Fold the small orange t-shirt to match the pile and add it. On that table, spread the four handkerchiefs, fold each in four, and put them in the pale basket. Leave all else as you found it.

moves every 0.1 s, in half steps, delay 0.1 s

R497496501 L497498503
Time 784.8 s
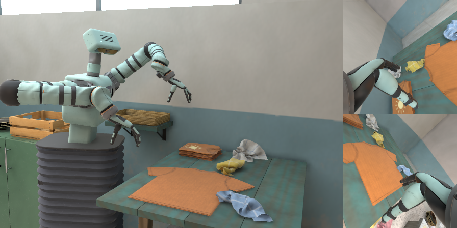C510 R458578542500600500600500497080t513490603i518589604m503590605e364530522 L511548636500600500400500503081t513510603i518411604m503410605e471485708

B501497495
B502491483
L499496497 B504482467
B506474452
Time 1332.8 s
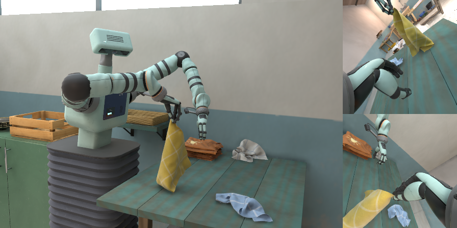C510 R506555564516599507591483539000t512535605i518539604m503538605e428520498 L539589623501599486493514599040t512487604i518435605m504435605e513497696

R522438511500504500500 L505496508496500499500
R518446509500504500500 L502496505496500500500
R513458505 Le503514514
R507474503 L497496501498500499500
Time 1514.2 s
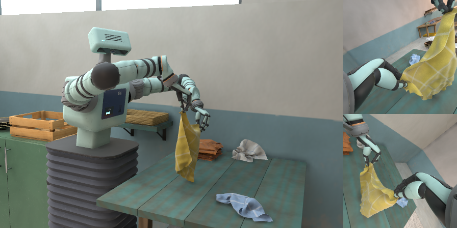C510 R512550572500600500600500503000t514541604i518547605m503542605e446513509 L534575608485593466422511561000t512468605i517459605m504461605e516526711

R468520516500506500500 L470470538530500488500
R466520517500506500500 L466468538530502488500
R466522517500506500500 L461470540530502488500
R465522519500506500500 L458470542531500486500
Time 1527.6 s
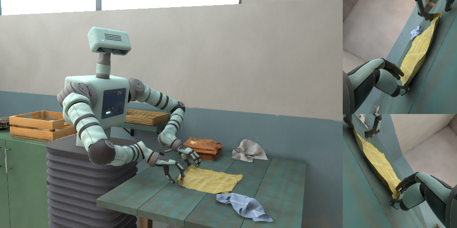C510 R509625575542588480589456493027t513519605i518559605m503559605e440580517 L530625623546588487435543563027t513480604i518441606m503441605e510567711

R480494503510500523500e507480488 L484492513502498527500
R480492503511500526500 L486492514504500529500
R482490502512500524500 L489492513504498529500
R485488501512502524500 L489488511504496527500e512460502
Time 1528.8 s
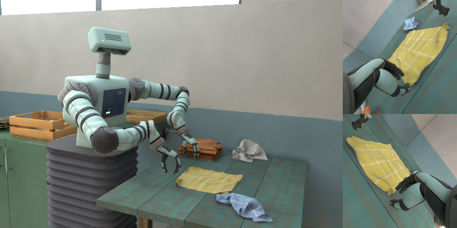C510 R504614574502600499598498479027t513519605i518559605m503559605e446566512 L528613628502600499419502558027t513480604i518441606m503441605e516545712

R548464476501504503500 L550462477501498503500
R545468479501504503500 L545468479
R534474483 L532476484500498500500
R516484491 L516484491
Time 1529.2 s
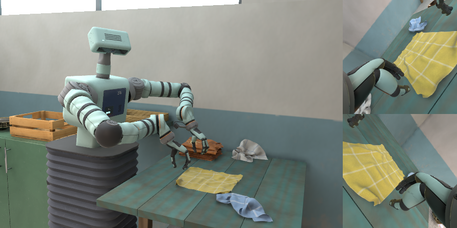C510 R514607569499600500597501475027t513519605i518559605m503559605e449561513 L538607623500600500418500557027t513480604i518441606m503441605e518540708

L503492497
hold
hold
hold
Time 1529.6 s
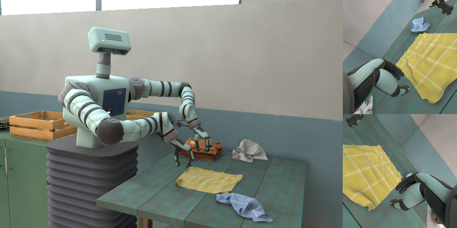C510 R515606568500600500597500475027t513519605i518559605m503559605e449560512 L540606623500600500418500557027t513480604i518441606m503441605e518540708

hold
L499498502
R499498502
hold
R498498499
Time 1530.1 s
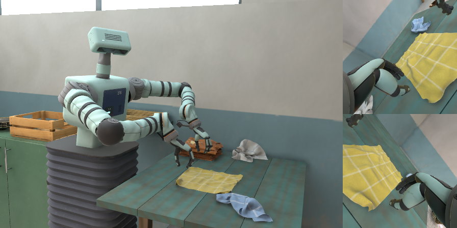C510 R516606568500600500597500475027t513519605i518559605m503559605e449560513 L540606623500600500418500557027t513480604i518441606m503441605e518540708

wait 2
R499508504500502500500t500506500i500495500m500495500 L494510498500504500500t500495500i500507500m500505500
R502522507500504500500 L491524495500510500500
R503536510500506500500t500506500i500495500m500495500 L488536493500514500500t500495500i500507500m500505500e503518493
R504544512500506500500t500505500i500495500m500495500 L486542492500518500500t500496500i500504499m500506500
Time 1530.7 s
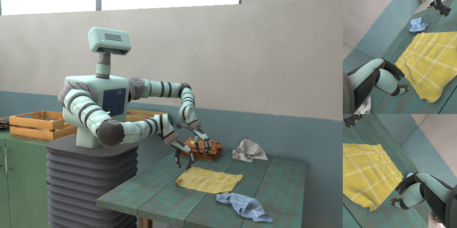C510 R516610569500600500596500473018t513524605i518555605m503555605e450564515 L539610622500600500421500561018t513476604i518447606m503445605e518543707

R503542510501506498500t500503499i500498499m500499500 L488542493500520500500t500496500
R501536509501506498500t500507498i500495498m500498499 L489538496500520500500t500498499i500503499m500501499
R500534506500504500500t500501500i500499500m500499500 L493532497499514497500t500494498i500504499m500501499
R499530502t500504499i500497500m500498500e501512509 L494528500t499500500i500499500
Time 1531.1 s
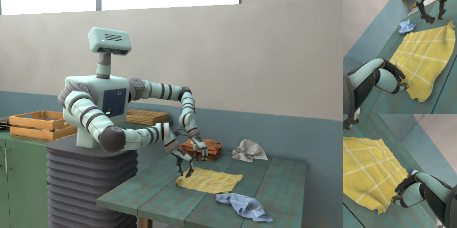C510 R517620571500600500595500469008t513530604i518550604m503552605e450570518 L537620621500600500430500572010t513472604i518451605m503449605e518548707

R497526501t500505498i499497499m500498499e500508506 L496524500500502500500t500497500i500501500m500502500
R496522500t500498501i500500501m500499501 L496524500t501495499i500502499m500503499
R497520501t500499500i500501500m500499500 L496520500
R497516501t500503499i500498499 L497516501t500503501i500497501m500499501
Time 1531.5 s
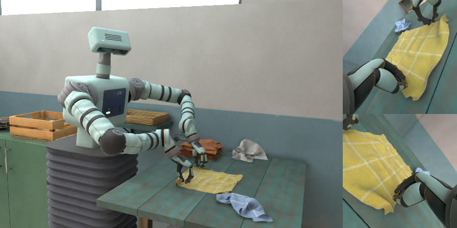C510 R517626572500600500595501469005t513531604i518549605m503550605e450572520 L536626621500600500431500573003t513468603i518453604m503452604e518552706

R498510499t500498501i500501500m500501500 L498510499
R497506501i500502501m500501500 L498504499i500497501
hold
R496500499t500496501m500501501
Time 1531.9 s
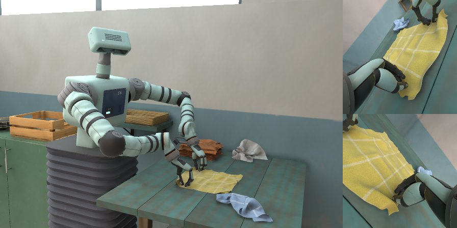C510 R517628572500600500595500469004t513532604i518549605m503549604e450573520 L536628621500600500431500573008t513471604i518450605m503451605e517553706

Ri500502501
R498500499500502500500t500495501
Rm500501501
Rt500496501i500503501 Lm501499500
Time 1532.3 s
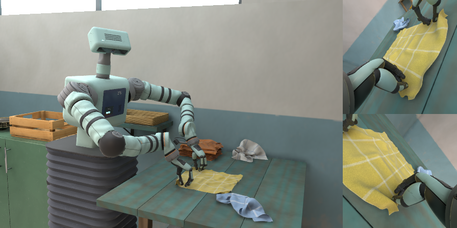C510 R517628572500600500595500468007t513530604i518549605m503549605e450573520 L536628621500600500431500573009t513471604i518450605m503451605e517553706

Rt500493501i500506501m500505501 Lt500503500i500497500m501496500
R494502500t500486501i500513501m500511501 L495498502t500510500i500491500m501489500
R491502501t500479500i500520500m500519500 L494498504t500518500i500486500m500486500
R490502503t500472498i500526498m500524499 L494498504t500524499i500483500m499483500
R491502501t500469496i500530496m501528497 L495498502t500527498i500484500m499483500
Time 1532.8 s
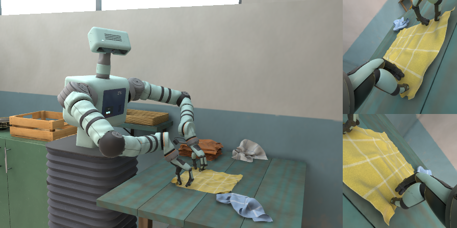C510 R516628572500600500595500468031t513518605i517561605m503562605e449573520 L536628622500600500431500573031t513483604i518439605m504439605e517554707

R491502501t500471496i500525496m501524497 L494498504t500522497m500487500
R491500501t500480496i500504500m501518497 L494498504t500515497m500491500
R493498502t500502501i500493503m500509499 L494498504t500506499m500494500
R492496503t500512503i500490503m499497502 L494498504t500493502i500503500m500501500
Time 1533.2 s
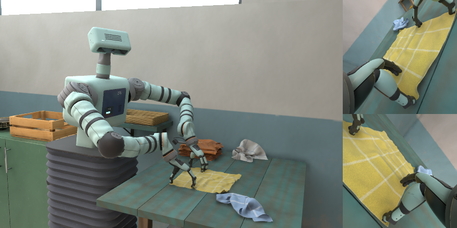C510 R515629572500600500595500468080t513487601i517585603m504589602e448574520 L535628622500600500431500573070t513507602i518427605m504424605e517554708

R490496503t500513503i500493501m499489503 L494498504t500485503i500506500m500505500
R491498501t500506502i500495501m499494503 L494498504t500493502i500499500m500502500
R493500502t500508501i500494501m500495502 L494498504t500497501i500501500
R491500501t500511501i500493501m500495501 L494498504t500495500i500504500m500502500
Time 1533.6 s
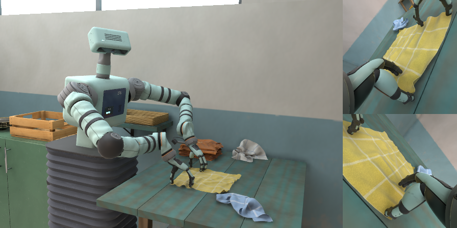C510 R514628573500600500595500468067t513500604i517576605m503584605e448574519 L534628623500600500431500573058t513498605i518429605m504426605e516554709

R490500503 L494498504t500493500i500506500
R490502503i500496500 L494498504t500493500i500505500
R491502501i500497500m500497500 L494498504i500504500m500503500
R491502501t501502500m500497500 L494498504i500504500m500503500
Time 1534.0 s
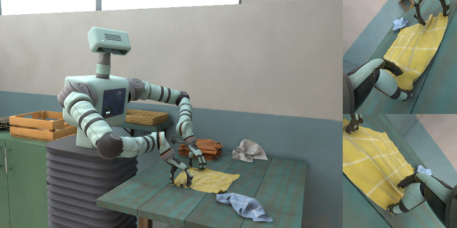C510 R512628573500600500595500468054t512509605i517571606m503579605e447575519 L533628624500600500431500573048t513491605i518434605m504428605e516553709

R493502502m500497500 L494498504m500503500
R493502502i500498499m500497500 L494498504m500503500
R493502502 L495498502i500502500
Rm500497500
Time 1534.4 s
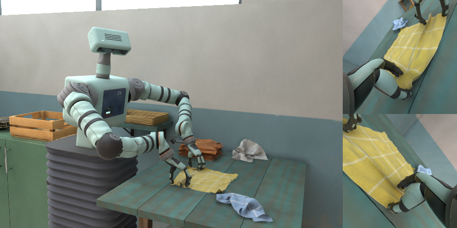C510 R511628574500600500595500468048t513511605i517569605m503576605e447575519 L532628625500600500431500573044t513490605i518436605m504432605e515553710

Ri500499500 Lm500501500
Lm500501500
Ri500499500m500498500
hold
Li500501500
R497494501 L498490499500498500500
R498486499 L498482499
